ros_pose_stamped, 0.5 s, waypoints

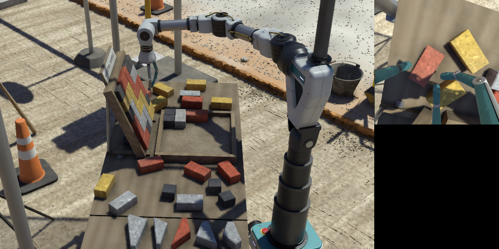R 515 -651 935, 0 1 -100, -85 52 1, 51, tips 0 -65 200, 14 7 200, -13 7 200. Base. Camera 931 1558 2288, -22 -79 -58, -96 27 0
pose: {position: {x: 0.5154, y: -0.6514, z: 0.9348}, orientation: {x: -0.489, y: 0.872, z: 0.004, w: 0.000}}
gripper: {position: 0.0507}
thumb: {thumb_x: 0.0000, thumb_y: -0.0648, thumb_z: 0.1996}
index: {index_x: 0.0135, index_y: 0.0075, index_z: 0.1995}
middle: {middle_x: -0.0131, middle_y: 0.0074, middle_z: 0.1995}
base: {forward: 0.0000, left: 0.0000, turn_left: 0.000}

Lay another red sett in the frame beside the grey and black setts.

pose: {position: {x: 0.5192, y: -0.6519, z: 0.8780}, orientation: {x: -0.476, y: 0.880, z: -0.001, w: 0.001}}
gripper: {position: 0.0505}
thumb: {thumb_x: 0.0000, thumb_y: -0.0650, thumb_z: 0.1995}
index: {index_x: 0.0131, index_y: 0.0076, index_z: 0.1998}
middle: {middle_x: -0.0132, middle_y: 0.0076, middle_z: 0.1990}
base: {forward: 0.0001, left: -0.0001, turn_left: 0.000}
